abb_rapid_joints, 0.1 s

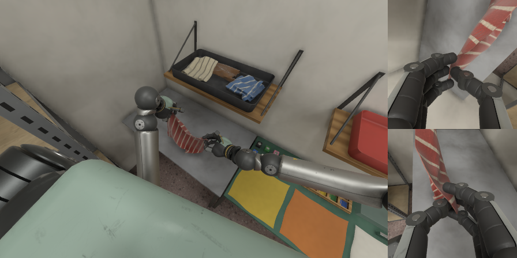R joints 65 33 -108 113 -1 -29 149, 474 105 229, 41 73 -54, 91 -39 16, 0, tips 0 -5 145, 23 -4 144, 0 10 150, -23 -4 144. L joints 4 -9 17 136 -13 -105 -3, 496 308 327, 53 8 -84, -84 -8 -54, 0, tips 0 6 143, 23 -3 144, 0 -11 147, -23 -3 144. Torso joints 851. Base. Head 23 54. Camera 121 28 827, 53 23 -81, 39 -92 0
T_ROB_R: MoveAbsJ [65.2,32.9,-107.9,113.0,-1.1,-29.2,148.7], vmax, fine, tool0;
T_ROB_R: g_MoveTo 0.0;
T_ROB_R: Set_thumb [0.0,-5.0,145.0];
T_ROB_R: Set_index [23.0,-4.3,143.7];
T_ROB_R: Set_middle [0.0,10.0,150.0];
T_ROB_R: Set_ring [-23.0,-3.7,143.8];
T_ROB_L: MoveAbsJ [3.7,-8.7,17.2,136.3,-12.6,-105.5,-2.6], vmax, fine, tool0;
T_ROB_L: g_MoveTo 0.0;
T_ROB_L: Set_thumb [0.0,5.8,142.6];
T_ROB_L: Set_index [23.0,-2.7,144.3];
T_ROB_L: Set_middle [0.0,-11.2,146.9];
T_ROB_L: Set_ring [-23.0,-3.0,143.5];
Set_torso [851.0];
Set_base [0.0,0.0,0.0];
Set_head [22.8,54.4];

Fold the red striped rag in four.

T_ROB_R: MoveAbsJ [68.2,33.0,-106.5,119.4,-7.8,-36.4,153.6], vmax, fine, tool0;
T_ROB_R: Set_thumb [0.0,8.5,137.7];
T_ROB_R: Set_index [23.0,-3.9,143.7];
T_ROB_R: Set_middle [0.0,-6.7,143.3];
T_ROB_R: Set_ring [-23.0,-3.9,143.6];
T_ROB_L: MoveAbsJ [3.5,-9.3,19.3,136.3,-13.2,-105.8,-10.3], vmax, fine, tool0;
T_ROB_L: Set_thumb [0.0,-1.4,138.9];
T_ROB_L: Set_index [23.0,-3.5,144.4];
T_ROB_L: Set_middle [0.0,-2.6,143.5];
T_ROB_L: Set_ring [-23.0,-3.1,143.5];
Set_base [-0.1,0.1,0.0];
Set_head [22.6,54.3];
